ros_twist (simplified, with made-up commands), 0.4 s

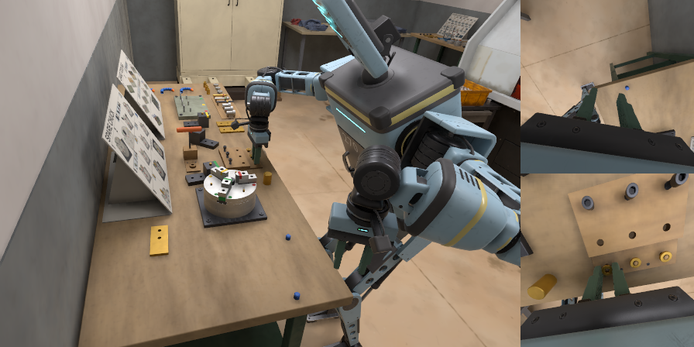R 370 -247 30, 1 0 -100, 1 -100 0, 18. L 383 428 182, -1 0 -100, 87 -49 0, 36. Base. Camera 714 813 661, -28 -80 -53, -96 28 8

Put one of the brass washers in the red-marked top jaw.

right_twist: {linear: {x: 0.033, y: 0.087, z: 0.153}, angular: {x: 0.00, y: 0.00, z: 0.00}}
right_gripper: {position: 0.014}
left_twist: {linear: {x: 0.000, y: 0.000, z: 0.000}, angular: {x: 0.00, y: 0.00, z: 0.00}}
left_gripper: {position: 0.036}
cmd_vel: {linear: {x: 0.000, y: 0.000}, angular: {z: 0.000}}
